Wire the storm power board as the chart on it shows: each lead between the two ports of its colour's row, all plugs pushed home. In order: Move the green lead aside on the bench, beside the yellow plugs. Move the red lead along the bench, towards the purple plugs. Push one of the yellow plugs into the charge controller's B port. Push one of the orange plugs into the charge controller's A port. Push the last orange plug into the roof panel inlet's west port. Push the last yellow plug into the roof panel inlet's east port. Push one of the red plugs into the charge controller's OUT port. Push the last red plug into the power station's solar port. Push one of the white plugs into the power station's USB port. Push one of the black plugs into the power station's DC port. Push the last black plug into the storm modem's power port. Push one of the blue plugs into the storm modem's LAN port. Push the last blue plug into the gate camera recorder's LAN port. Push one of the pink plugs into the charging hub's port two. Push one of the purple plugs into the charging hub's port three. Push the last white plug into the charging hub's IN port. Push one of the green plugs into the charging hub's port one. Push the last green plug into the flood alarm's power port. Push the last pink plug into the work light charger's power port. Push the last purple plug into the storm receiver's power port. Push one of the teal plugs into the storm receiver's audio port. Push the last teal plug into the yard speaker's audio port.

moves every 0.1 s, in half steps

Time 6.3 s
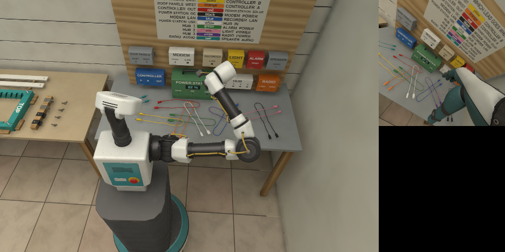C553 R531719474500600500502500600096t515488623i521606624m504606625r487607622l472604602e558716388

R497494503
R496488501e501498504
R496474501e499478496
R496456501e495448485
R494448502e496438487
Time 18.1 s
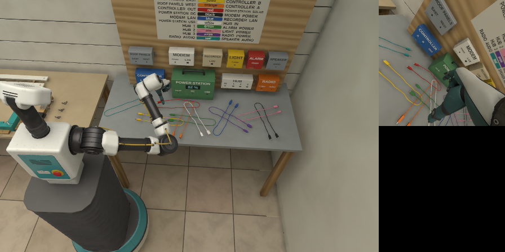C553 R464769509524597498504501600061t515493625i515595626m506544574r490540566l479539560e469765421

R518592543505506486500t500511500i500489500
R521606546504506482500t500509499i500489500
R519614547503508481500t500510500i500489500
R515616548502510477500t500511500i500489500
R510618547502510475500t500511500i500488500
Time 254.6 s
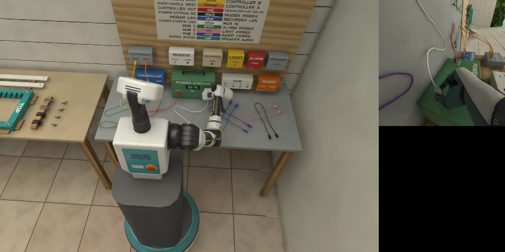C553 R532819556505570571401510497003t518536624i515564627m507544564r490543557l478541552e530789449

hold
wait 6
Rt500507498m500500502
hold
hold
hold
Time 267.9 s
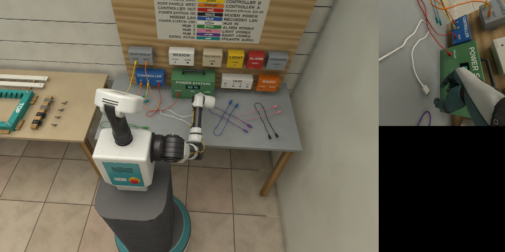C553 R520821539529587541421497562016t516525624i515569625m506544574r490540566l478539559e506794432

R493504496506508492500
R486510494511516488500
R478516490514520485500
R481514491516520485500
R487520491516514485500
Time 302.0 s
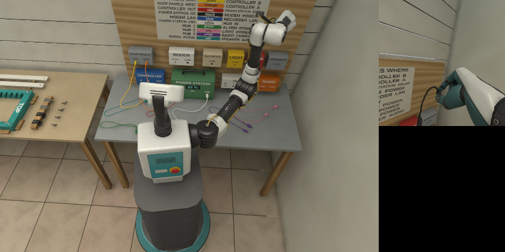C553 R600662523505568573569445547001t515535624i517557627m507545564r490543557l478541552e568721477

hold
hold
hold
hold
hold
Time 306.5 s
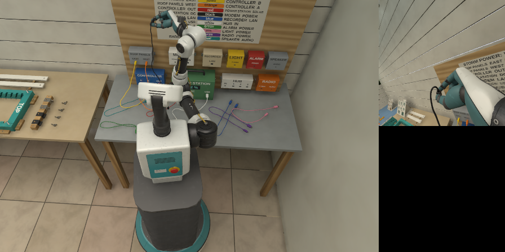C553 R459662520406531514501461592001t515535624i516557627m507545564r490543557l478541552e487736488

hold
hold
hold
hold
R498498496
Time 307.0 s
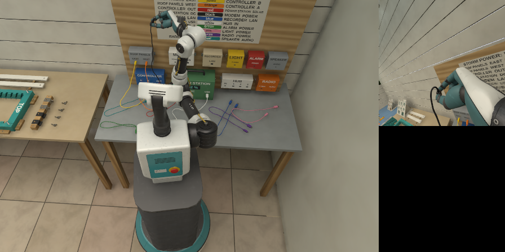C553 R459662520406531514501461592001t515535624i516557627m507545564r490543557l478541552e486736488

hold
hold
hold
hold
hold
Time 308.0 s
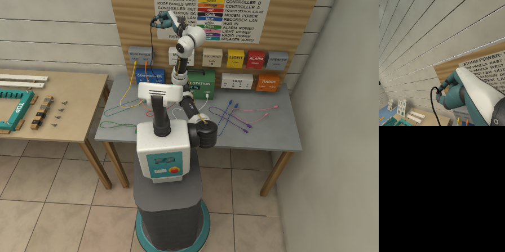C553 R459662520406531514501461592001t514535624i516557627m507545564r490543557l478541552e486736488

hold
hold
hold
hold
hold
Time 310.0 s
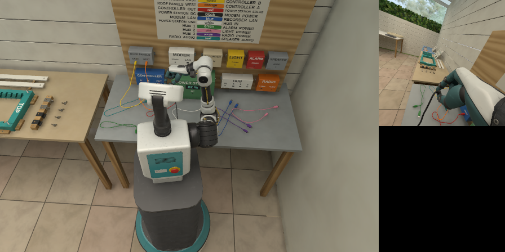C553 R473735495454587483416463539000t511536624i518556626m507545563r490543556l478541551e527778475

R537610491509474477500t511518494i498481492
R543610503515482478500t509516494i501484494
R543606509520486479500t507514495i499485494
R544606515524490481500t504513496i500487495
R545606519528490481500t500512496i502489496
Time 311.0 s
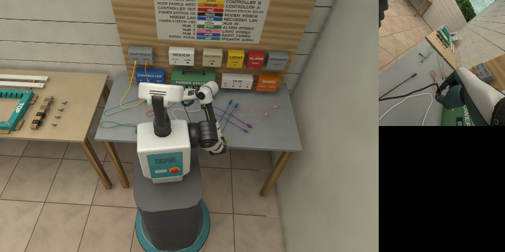C553 R495787508486596524402483510000t517536624i516557626m507545563r490543556l478541551e539799443

R529584577563500484500t501518493i503480492
R526582580561500485500
R524582582559502485500
R524582586554502483500
R522580586550502482500
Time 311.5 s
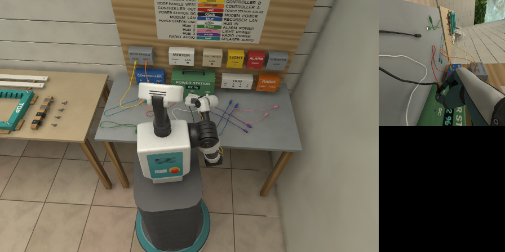C553 R502808530497575566400493504000t517536624i516557626m507545563r490543556l478541551e533805429

R517566589539502485500
R510550585527504489500
R505528578517502494500
R502516564t500518493
R499502538
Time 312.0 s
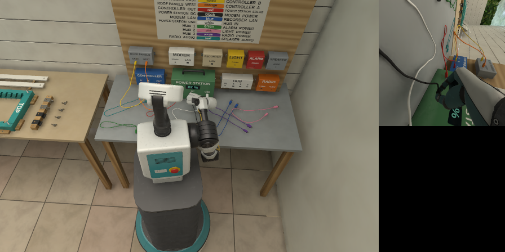C553 R506820551503559580400500504000t516536624i516557626m507545563r490543556l478541551e528804435

R498498514
Rt500513496i503485495
Rt500508498i502490497
hold
R498496500t500509497l500500501
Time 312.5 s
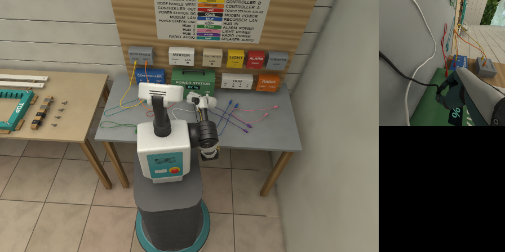C553 R506820552503559581400500504001t515535625i516557627m507545563r490543556l478541551e528804437

Rt500510497
hold
hold
hold
hold
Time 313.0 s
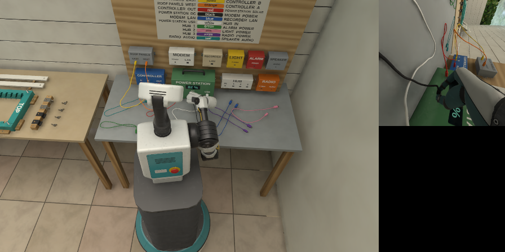C553 R506820552503559581400500504001t514535624i516557627m507545563r490543556l478541551e528804437

R500496500
hold
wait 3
R498496498t502510497m500500501l501500500
R496498502500502500500
R493498511496506500500
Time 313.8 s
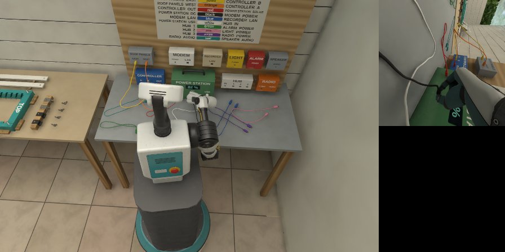C553 R506820552503559581400500504001t514535624i516557627m507545563r490543556l478541551e528804437

R494500517494506501500
R496496515
R499498508
R499496506
R499496506
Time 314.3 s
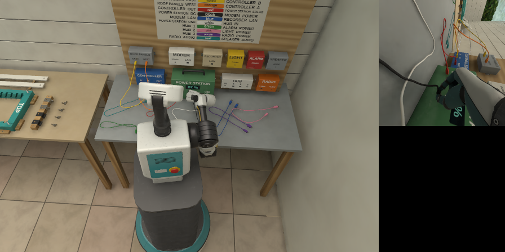C553 R506820556506561579400500507001t514535624i516557627m507545564r490543556l478541551e526803441

R499496508500498498500
R501496508500496498500
R501496508500494500500
R501496508t502512497i501488496
Rt502513496i502486495m500500499
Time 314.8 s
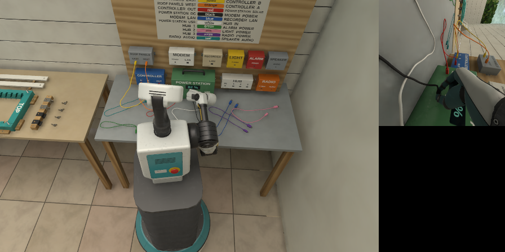C553 R506820557503562578400500504001t515535624i516557627m507545564r490543556l478541551e527802443

R501496506t501515495i502485494
Rt502517494i503483494
Rt502518493i503482493
Rt502522491i504477490
R501496506t503531485i505467483
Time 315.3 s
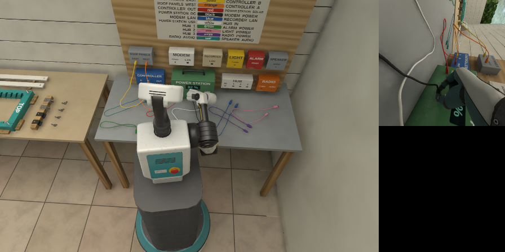C553 R506820558503562578400500504000t516536624i517557627m507545563r490543556l478541551e527801444

R501494508500498498500t503531485i505466482
R501494512
R502496516502498500500t504531485
R502496520502498500500
R503496522
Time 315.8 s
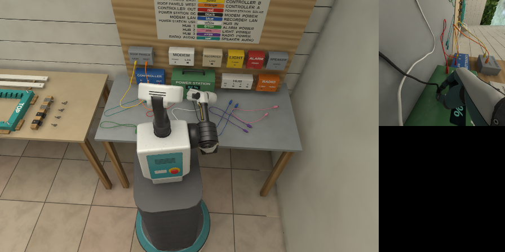C553 R506820558502562578400500502000t516537624i517557626m507545563r490543556l478541551e527801445

hold
hold
R501496512502500500500
hold
hold
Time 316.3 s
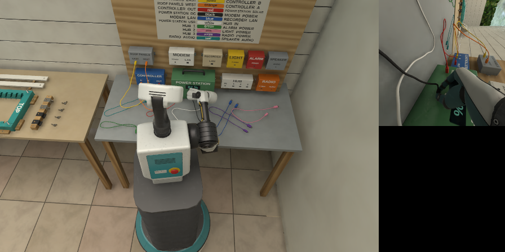C553 R506820559501563578400500501000t516537624i517557626m507545563r490543556l478541551e528800446

hold
R498500502500500500500
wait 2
R498498504
R498498500
hold
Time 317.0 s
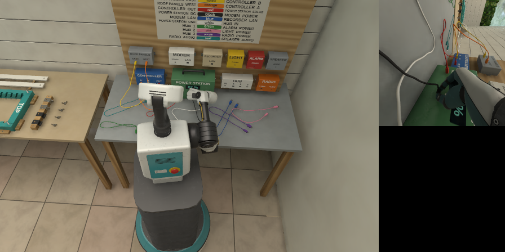C553 R506820559501563578400500501000t516537624i516557626m507545563r490543556l478541551e528800446

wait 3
R498496498
Rt503531485
hold
hold
Rt501519493i503478491
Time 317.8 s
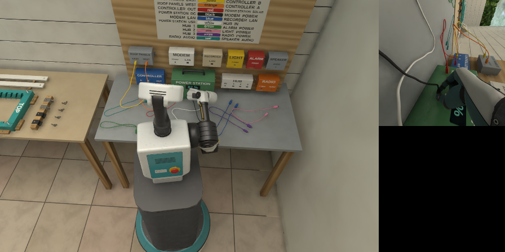C553 R506820559501563578400500501000t515537624i516557626m507545563r490543556l478541551e528800446

Rt500503499i500496499
Rt500498500i499502500
Rt500496500i497503499
R498498500t500493500i498508499m500500502r500499501l500499501
Rt500490500i498510498m500498504r500498504l500499504
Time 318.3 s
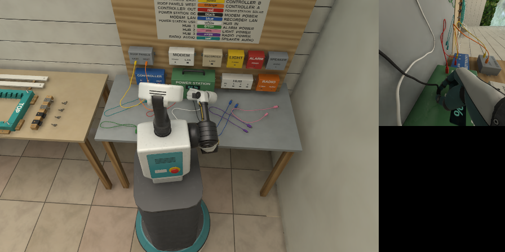C553 R506820559501563578400500501004t515533624i517560626m507545563r490543556l478541551e528800446

Rt500494500i498507499m500499507l500499503
Rt500498500i499502500m500500504r500499507l501499506
R499492490t500501500i500498500m500500503
R497478476502500498500m499500502r500500504l501499504
R497464456r500500502
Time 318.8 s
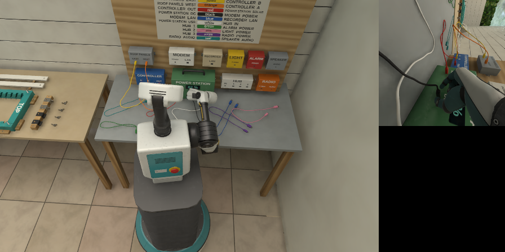C553 R506819558501563578400500501012t515527624i515567625m507543570r490541564l479539558e528801444

R496448434500498498500m500500502r500500502
R496438414496490498500m500500502
R497428408489474495500m500500502
R500430415485462492500m500500502
R503444427483458490500m500500502
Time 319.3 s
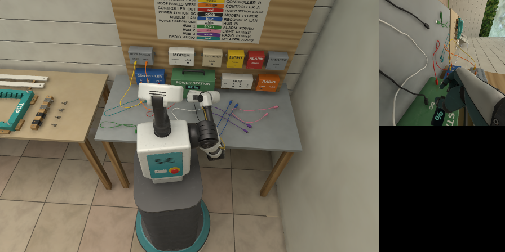C553 R505806540494565575401503490012t515527624i515566625m506543572r490541566l479539559e538802437

R505462439483460490500
R504474449485466490500m500501501
R501480462487474493500
R500488480494486497500
hold
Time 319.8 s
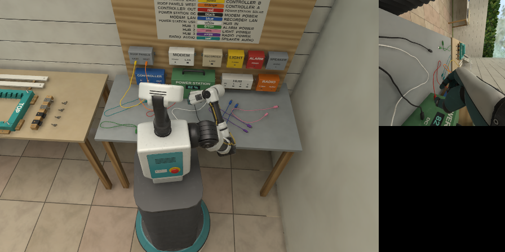C553 R506799527480575564408507463012t515527624i515566625m507544574r490541566l479539559e550796440

R498498500498498500500
R498498500
hold
hold
B499503507
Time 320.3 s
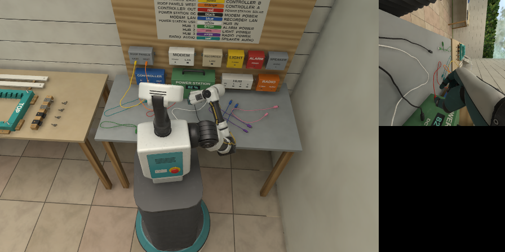C553 R506799527479575562408507461012t515527624i515566625m507544574r490541566l479539559e550796441

B496508522
B493515541
B490521556
B488525565
B487526568
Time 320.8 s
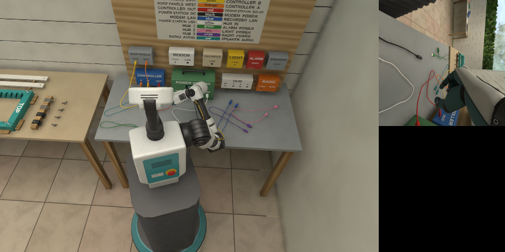C553 R475799525469575558416507446012t515527624i515566625m507544574r490541566l479539559e535796447

B488524564
B490520554
B493514538
B496507519
hold
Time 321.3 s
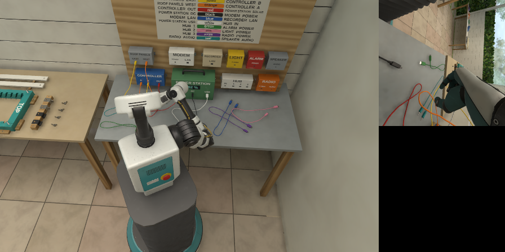C553 R451799519461575553424507435012t515527624i515566625m507544574r490541566l479539559e520796451

hold
hold
hold
hold
hold
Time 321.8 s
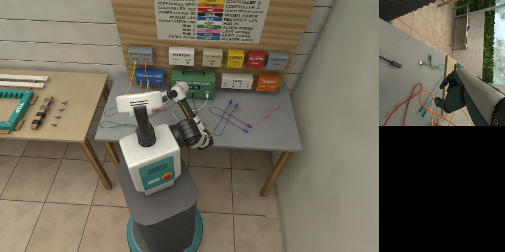C553 R452799519461575553424507435012t515527624i515566625m507544574r490541566l479539559e520796451

hold
hold
R508508481494488497500
R518520461489476492500
R531532443484464489500
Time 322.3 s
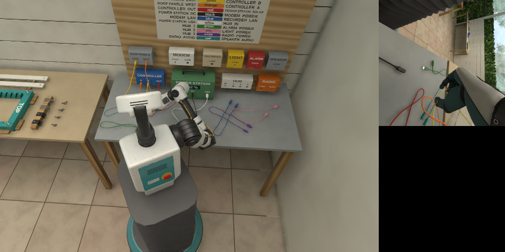C553 R454802514459579545432506427012t515527624i515566625m507544574r490541566l479539559e523795451

R539544438480458488500
R541558445480460490500
R537566456483466493500
R527568468487478495500
R514558482492488498500
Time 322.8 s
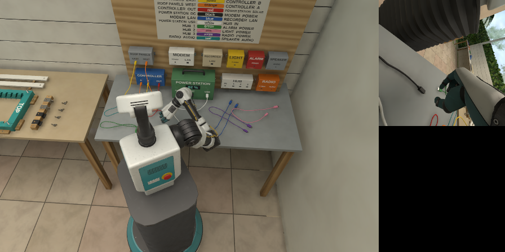C553 R463817502454586522454498411012t515527624i515566625m507544574r490541566l479539559e528794448

R506536491496494499500
hold
hold
hold
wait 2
R500514498508500514500
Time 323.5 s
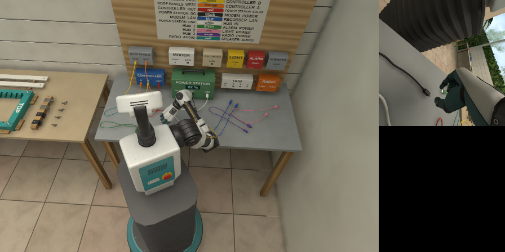C553 R463821502454587520456497410012t515527624i515566625m507544574r490541566l479539559e527795447

R502528498513500527500
R505534497515500529500
R505526497512500525500
R503522496510502520500
R501522496510502520500
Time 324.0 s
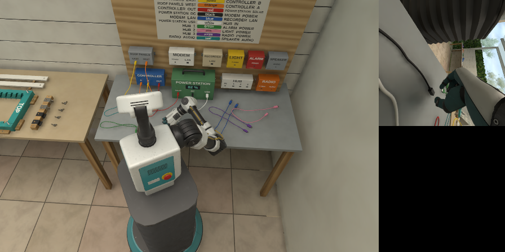C553 R464827502439574527457497410012t515527624i515566625m507544574r490541566l479539559e536793441

R501528496511500518500
R500530498509500518500
R500526498
R500520498501500504500
R498510498
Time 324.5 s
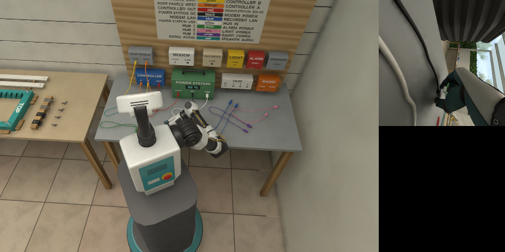C553 R464834501429563532456497410012t514527624i515566625m507544574r490541566l479539559e538794438

hold
Rt502503500i500498500
Rt502508499i501494499m500500498r500500498l500500499
Rt503514497i502488497m500500497r500500497l500500497
Rt504516495i503484495m500500497l501500497
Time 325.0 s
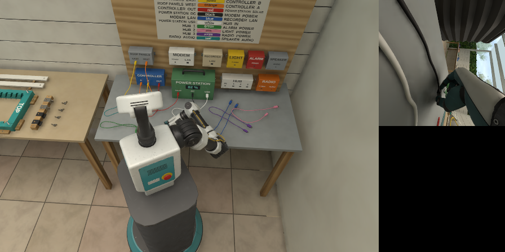C553 R464834501429563532457497410005t514533623i515563625m507544572r490541564l479539558e538794438

Rt503513496i503485495m500500497r500500497
R500502502t502509497m500500497r500500497l501501497
Rm500500497
Rm500500497r500500497
Ri502487496m500500497r500500497l500500498
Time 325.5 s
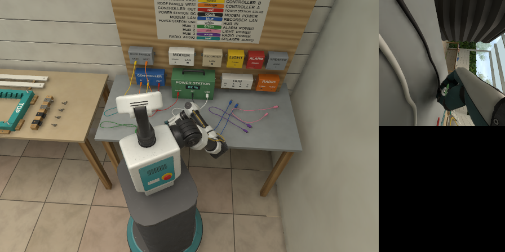C553 R463834501429563532457497410000t515538622i516560624m507544568r490540560l479540554e538794438

R500500502m500500497l500500498
R500494502t501509497m500500497r500501497
R498486502
R493476503t501508498i502489497m500501498l500501499
R489470502t500503500i500495499r499501499
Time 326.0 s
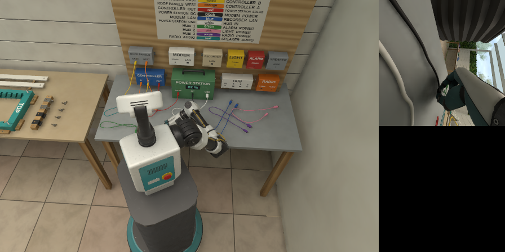C553 R463832502429563532456497410000t515537623i517559624m507544564r491541557l479540552e539793438

R485466505t501502500i500497499
R480466506r499501499l500501500
R484474507t501506499i501495499r500501500
Rm500500501
hold
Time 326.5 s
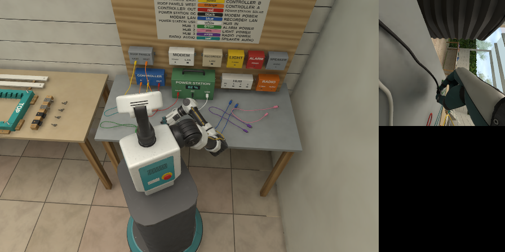C553 R460826503430563532456497410001t515536624i516559625m507545563r490543556l478542551e537793440

R498498498i500494498
Rt500506498
hold
hold
hold
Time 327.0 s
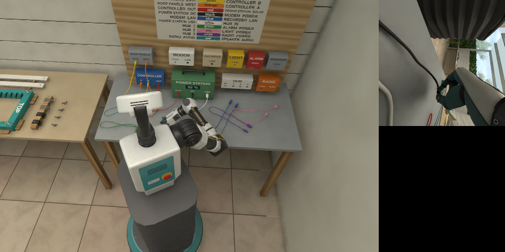C553 R460826503430563532457497410001t515536624i516559625m507545564r490543557l478542551e537793440

R498500500
hold
hold
R498496498
hold
R504484499499500496500
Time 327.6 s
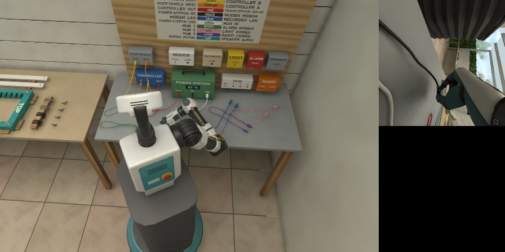C553 R460826503429563532457497410001t514536624i516559625m507545564r490543557l478542551e537793440

R516460499496502489500
R529432497493504482500
R537410497490506476500
R542396496489508471500
R543386498488510467500
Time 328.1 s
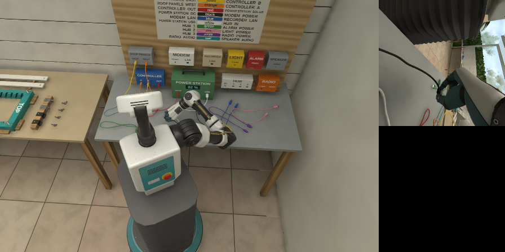C553 R468810503442576530453499412001t514536624i516559625m507545564r490543557l478542551e549781447

R541384498490514466500t501508498i501492498
R539384499492518466500t501510497i502490497m500500499
R538384501496520467500t501511496i502489496
R536384505500524469500t501513496i502487496
R535384511503528474500t502514495i502486495r500501499
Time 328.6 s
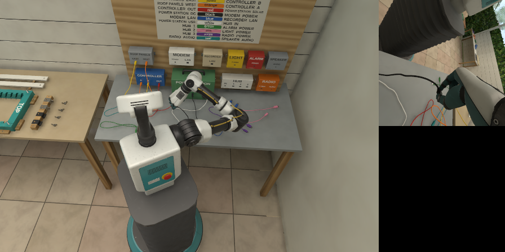C553 R480782503472590533440511420000t514537624i516559625m507545563r490543557l478542551e561756457

R531384516508532479500t502515495i502485495
R528384524513536484500
R521388530518538491500i503485494
R509402549520540502500
R490426573524544515500
